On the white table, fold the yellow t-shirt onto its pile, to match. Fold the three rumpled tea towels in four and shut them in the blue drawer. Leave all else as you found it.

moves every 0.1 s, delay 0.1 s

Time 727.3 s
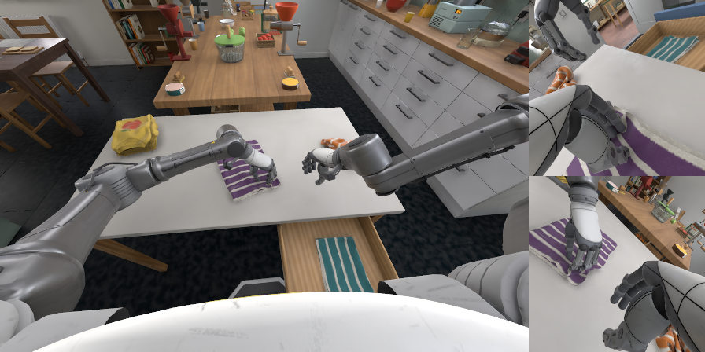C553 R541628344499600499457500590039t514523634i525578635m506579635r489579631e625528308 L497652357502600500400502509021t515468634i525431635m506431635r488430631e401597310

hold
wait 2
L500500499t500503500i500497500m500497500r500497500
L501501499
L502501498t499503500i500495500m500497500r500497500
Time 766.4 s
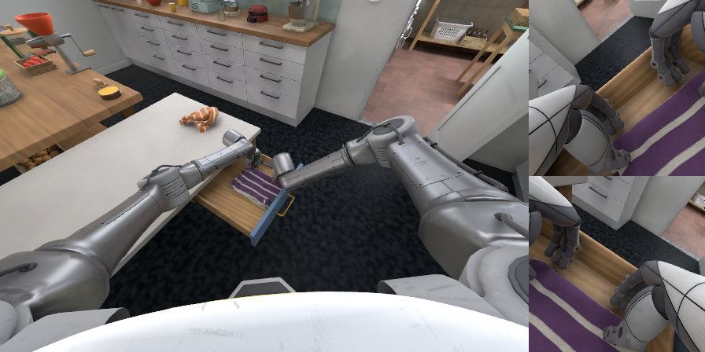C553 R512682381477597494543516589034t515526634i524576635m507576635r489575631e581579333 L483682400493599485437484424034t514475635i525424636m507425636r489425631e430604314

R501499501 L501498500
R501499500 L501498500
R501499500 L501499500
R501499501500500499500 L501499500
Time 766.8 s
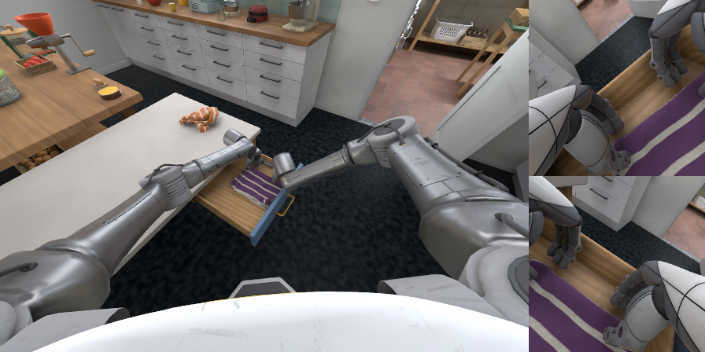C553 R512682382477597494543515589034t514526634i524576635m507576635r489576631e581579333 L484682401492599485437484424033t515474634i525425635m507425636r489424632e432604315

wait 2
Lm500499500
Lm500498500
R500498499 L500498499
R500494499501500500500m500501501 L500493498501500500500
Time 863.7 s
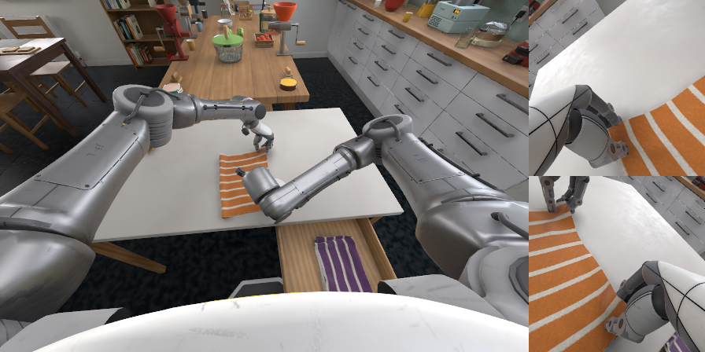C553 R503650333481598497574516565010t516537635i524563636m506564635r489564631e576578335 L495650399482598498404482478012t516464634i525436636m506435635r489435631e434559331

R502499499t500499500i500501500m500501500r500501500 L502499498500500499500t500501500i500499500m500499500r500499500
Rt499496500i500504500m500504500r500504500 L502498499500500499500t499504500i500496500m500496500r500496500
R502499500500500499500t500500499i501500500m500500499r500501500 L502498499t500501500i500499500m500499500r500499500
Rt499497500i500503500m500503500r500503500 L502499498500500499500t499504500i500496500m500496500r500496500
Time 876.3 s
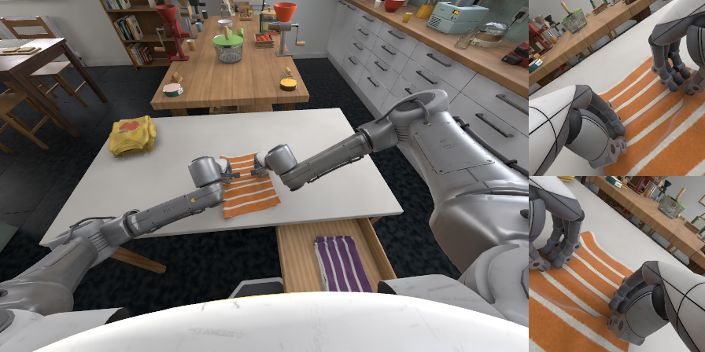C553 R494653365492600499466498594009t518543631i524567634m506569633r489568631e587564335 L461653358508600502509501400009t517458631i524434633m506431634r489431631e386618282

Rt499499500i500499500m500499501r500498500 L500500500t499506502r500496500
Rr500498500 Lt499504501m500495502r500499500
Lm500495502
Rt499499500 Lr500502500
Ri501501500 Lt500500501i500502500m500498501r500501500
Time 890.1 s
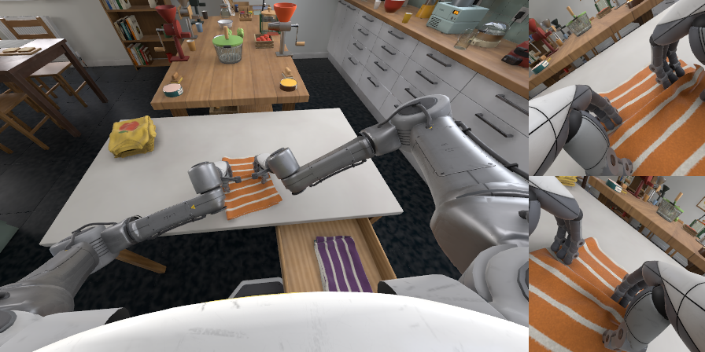C553 R494652363491600501465496594041t514522634i525579635m506580635r489579631e589566334 L461652355507600505511505401052t513483634i525415636m507415635r489415631e387620279

Rt500505500i500498500r500499500 L500501500t501479496i499512498m500507499r500505500
R500502499t501511498i500494499m500497499r500498500 L500501499t500489498i500507499r500505500
Rt501517496i499490498m500495499 L500501499t499498500i500503500m500504500r500506500
R500502499501500500500t501513497i499493498r500496500 L501501499t498504502r500506500
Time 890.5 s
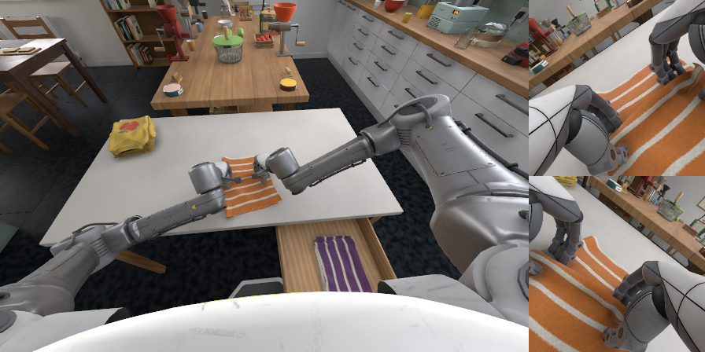C553 R494653363491600501465496594030t515529633i525574635m506577634r489575631e589567334 L461653355507600505511505401024t516464631i524426634m507421634r489422631e387620279

Rt499503500i500498500r500497500 Lt498505502i500499501
R500501499t498497502r500496500 L500501499t498505502m500501501r500503500
R500502499t498494502i501502501m500499501 L500502499m500501501r500502500
Rr500497500 Lt499506501r500502500
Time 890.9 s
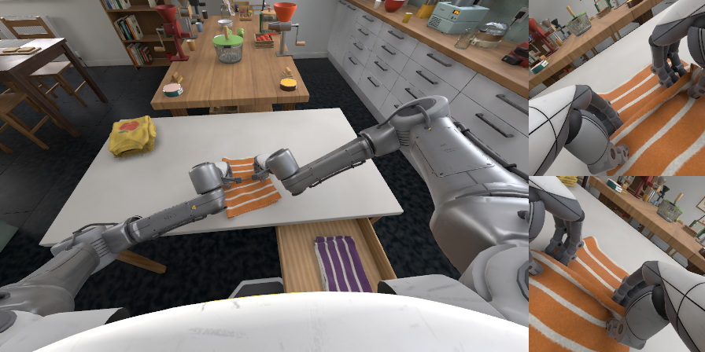C553 R494653363491600502465495594019t517537632i524570634m506574634r489572631e589567334 L461653355508600506511505401026t516466632i524425635m507423634r489427631e387620279

R501503499t498494502i500501501 Lm500501500r500502500
Ri500501501r500498500
Rt499494502
Rt499493502r499500500 Lt499505501i501499500r500499500
Rt498491502i500502500m500501501r500504500 Lt498508502i501497501m500498501r500495500
Rt498489502i500504500m500503501r500507500 Lt498511502i500494501m500495501r500490500
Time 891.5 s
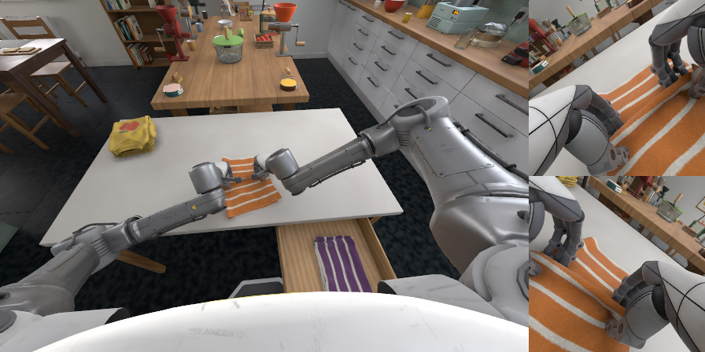C553 R494653363490600502465495594021t516536632i525572635m506573635r488569631e589567334 L461653355508600506511505401027t516468632i525425635m507424635r489429631e387620279

Ri500504500r500508500 Lt498512501i500494500r500490500
R501503499t498488502i500503500m500504501r500505500 Lt498513501i500496500m500495500r500493500
Rt498487502 Lt498513501m500496500
Rt498486502 Lt498512501
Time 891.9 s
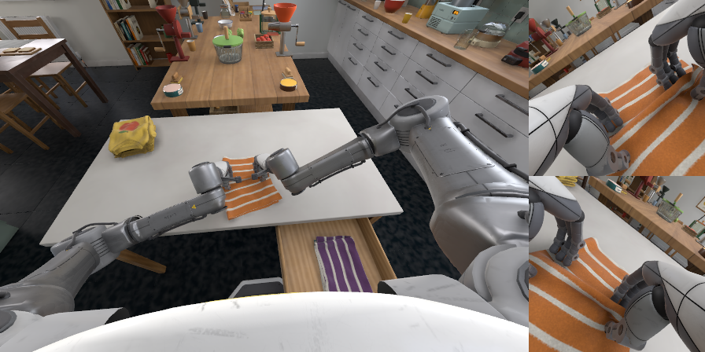C553 R494653363490600502465495594028t516532633i525576635m506576635r489577631e589567335 L461653355508600505511505401039t515474633i525418635m507419635r489418631e387620279

R501503498t498486501m500502500 Lt498512501m500499500
Rt498488502i500499500m500500501r500499500 Lt499503501i500501500r500503500
Rt499494501m501500500 L500502498t500493500i500505499m500503499r500505500
Rt500507499i500496499m500497499r500495500 Lt501484498i499509498m500505499
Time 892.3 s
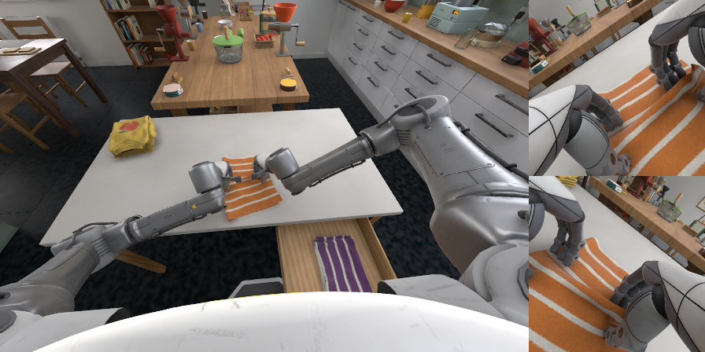C553 R494652363491600501465495594034t515526634i525576635m507577636r489576631e589567335 L461653355508600505511504401042t514477633i525420635m507417635r489420631e387620279

Rt501515497i499492498m500495498 Lt501479496i499512498m500506499r500503500
R501503499t502520495i499490498m499494498 Lt501485497i499508499m500505500r500503500
Rt501515496r500498500 L501501500t499496499i500503500m500504500r500504500
Rt499504499i500498500m500497500r500497500 L501501499t498504502r500505500
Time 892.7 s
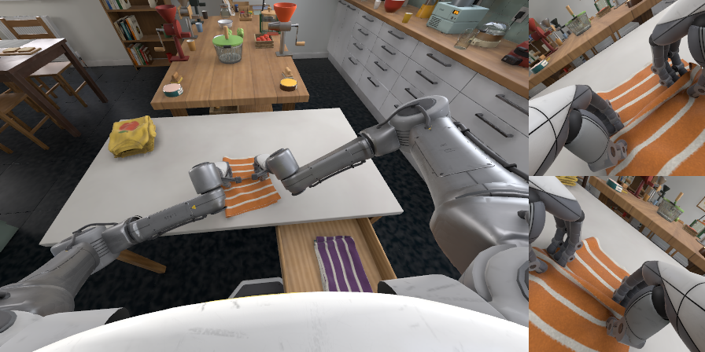C553 R494653363491600501465495594009t518544630i524567633m506571633r489571631e589567334 L461653355508600505511505401016t517459631i524430634m507424634r489425631e387620279

R501501499t498496502i500501501m500499501r500497500 L500502498t498506502i501499501m500502501r500505500
R500502499t498493503i500502501r500497500 Lt498506502i500498501
R500503499t498494503 L500502499
Rt498494502i501502501r500498500 Lt499505501r500502500
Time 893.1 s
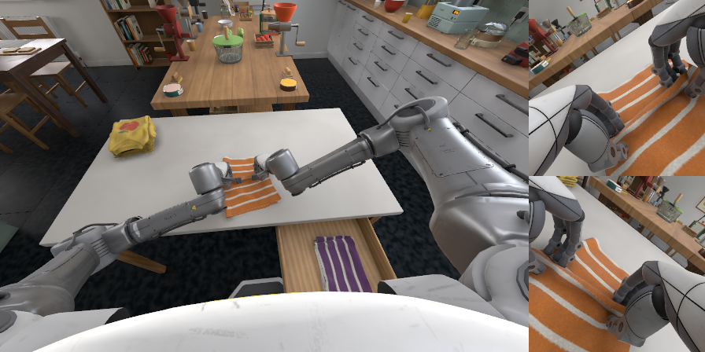C553 R494653363491600502465495594012t517541632i524568634m506570634r489568631e589568334 L461653355508600506511505401020t516463632i524428635m507425635r489430631e387621279

Rr500498500 Lt499505501
Rt498493502m500501502r500499500 Lt499506501i501499500r499500500
Rt498491502i500503500m500502501r500503500 Lt498508502i501497501m500499501r500496500
Rt498489502i500504500m500503501r500506500 Lt498511502i501495501m500497501r500492500
Rt498488502i500504500m500504501r500507500 Lt498512502i500495501r500492500
Rt498487502m500504501 Lt498513502i500497500m500496500
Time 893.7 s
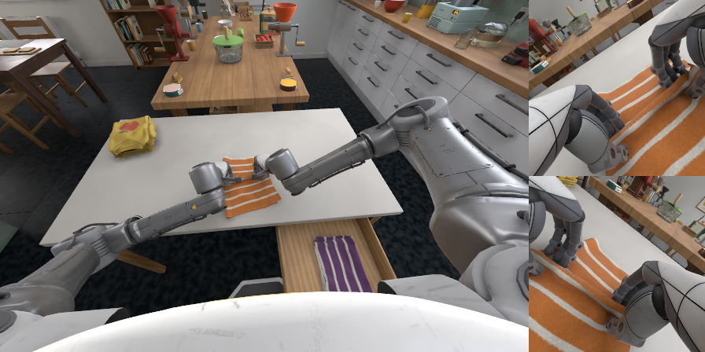C553 R494653363490600502465495594017t517538632i525572635m506571634r489571631e589567334 L461653355508600506511505401026t516467633i525424636m507425635r489425631e387621279

Rt498487503m500504502 Lt498513502
Rt498486503 Lt498513502m499497500r500499500
Rt497486503m501503502 L500503498t498513501m500499500
Rt499494501i500501500m500501500r500498500 L500503498t498511501i500502500m500503500r500502500
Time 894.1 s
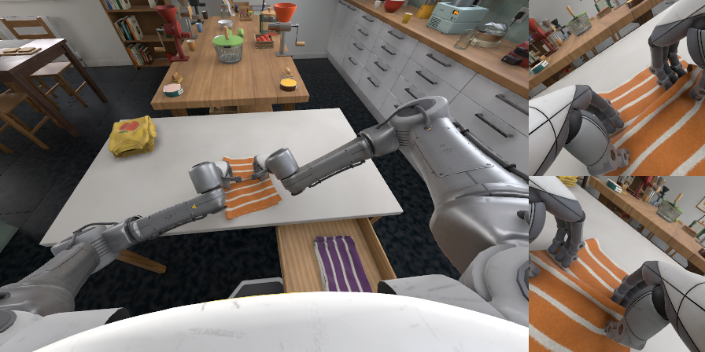C553 R493653363490600502465495594025t516533633i525573635m506573635r489574631e588567335 L461653355508600505511505401034t515472634i525422636m506421635r488422631e387620279

R502504498t500503500i500497500m500498500r500494500 Lt499505501m500501500r500501500
Rt500510498i499494499m500496499 Lt500492499i499505499m500502499r500505500
R501503499t501516496i499490498m500494499 L500502498t501483497i499509498m500503499
Rt501513496r500498500 L500502499t502479495i499510497m500504499
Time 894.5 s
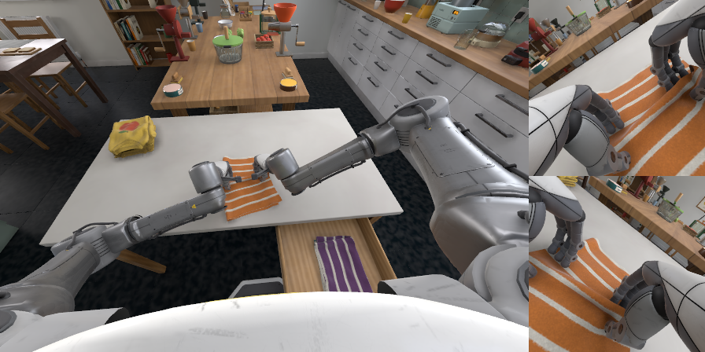C553 R494653363491600502465495594017t517537632i524569634m507571635r489569631e589567335 L461653355508600505511504401032t515473633i524426635m506423635r489425631e387620279

Rt499504499i500498500r500498500 Lt501486496i500507498m500504499r500503500
Rt498498501r500499500 Lt500493498i500504499m500504499r500504500
R501502498t498493503i500502501m500501501r500501500 L500501498t498502502i500500501m500501501
R501503498t498488503i501504501m500502501r500504500 L500501499t498506503i500498501
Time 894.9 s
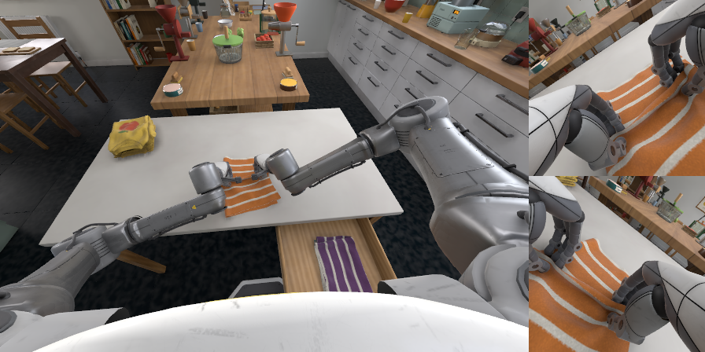C553 R494653363491600502465495594006t518544631i524566634m506568634r489567631e589567334 L461653355508600505511504401009t518456629i524434633m507427633r489429631e387621279

Rt498488503i501504501m500503502 Lt498507502i500498501r500502500
R501504499t498487503 L500502499t498505502m500500501r500503500
Rt498487503m500503502 L500503499t499505502i500499501
R501504499t497486502 Lt499505502i500498501
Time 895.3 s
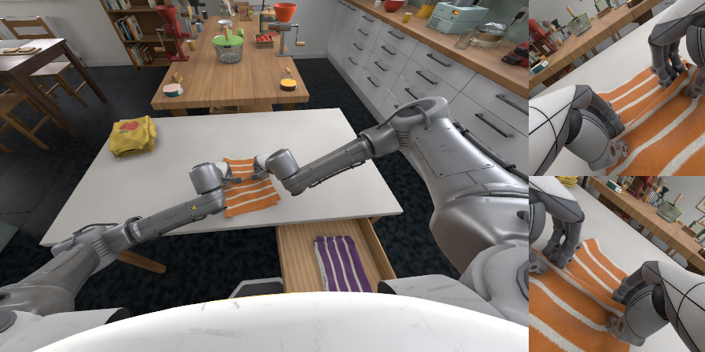C553 R494653363490600502465495594015t517539633i525570635m506569634r489571631e589568334 L461653355508600506511505401014t517460632i524432634m507428634r489432631e387621279

R501504499t497485502m500504501 Lr500501500
R501504499t498487502i500499500m500502501r500499500 Lt499506502
R501503499t499499501i500498500m500499500r500497500 L500503499t498508502i501498501r500497500
Rt500509498i499494498m500496499r500494500 L500502499t498510502i501497501r500495500
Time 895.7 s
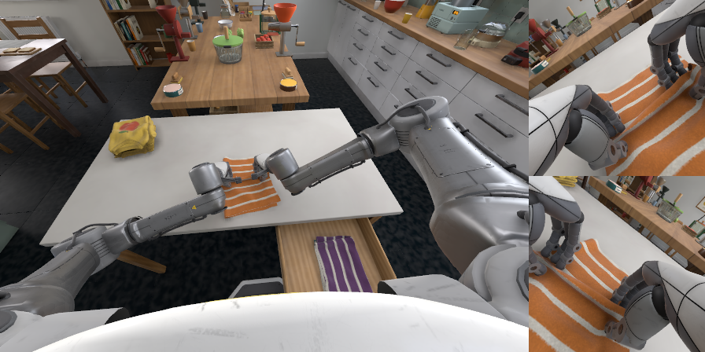C553 R494653363490600502465495594021t516533633i525570635m506570635r489570631e589567335 L461653355508600506511505401014t517461632i524431635m507428634r489434631e387621279

Rt501518495i499491497m500494498 Lr500494500
R501503499t502519494i499491497m500495498 Li500500499m500502501r500498500
Rt500513496 Lt498508502i500501500
Rt500508497m500498500r500499500 Lt498509502i500501500
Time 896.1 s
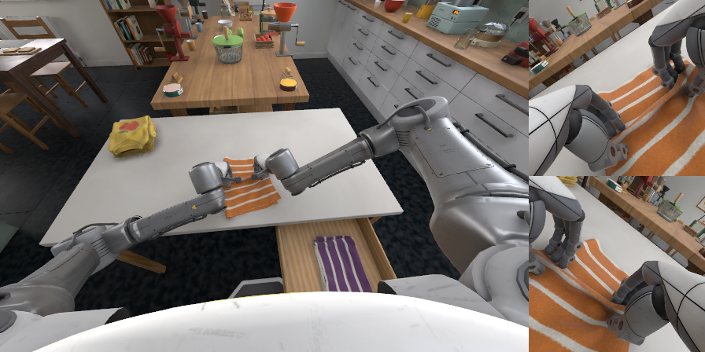C553 R494653363491600502465495594002t518545630i524563633m506565633r489565631e589568334 L461653355508600506511505401018t516464633i525429635m507429635r489428631e387621279

R501502499t499506498r500498500 Lt498509502
R501503499t499503499i499497499 Lt498510502
Rt499500500i500499500m500499501 L500502499t498510502
R501504499t499497501i500500501m500500501r500499500 Lt498510502
Rt498495502i500501501 Lt498509502
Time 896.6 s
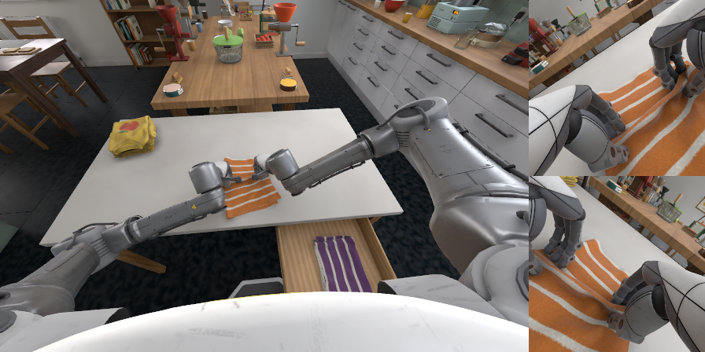C553 R494653363491600502465495594003t518545631i524563633m506564633r489563631e589568334 L461653355508600506511505401022t516468634i525430636m507430635r489429631e387620279

Rt498495502i500502501m500501502 L500503498
Rt498494502r500499500 Lt499508501
Rt499499501i500499500m500500501 Lt500499500i500502500m500501500r500503500
Rt499499501i500499500 L500503499t501490498i499506499m500503499r500507500
R501504498t499499501r500499500 L500502499t501484495i499509497m500505498
Rt499497501 Lt501483495i499509497m500505498r500505500
